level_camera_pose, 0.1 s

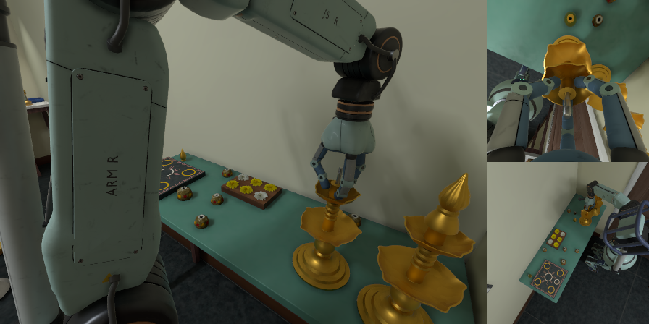R 197 251 396, 0 100 0, 78 0 -63, 26, tips 0 -22 146, 18 10 147, -18 10 147. Base. Camera 489, 0 44 90, 100 0 0
R549563349500600500578500437026t500500500i500500500m500500500 B500500500

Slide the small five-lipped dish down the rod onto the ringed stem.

R549563349500600500578500437029t500499500i502501500m499501500
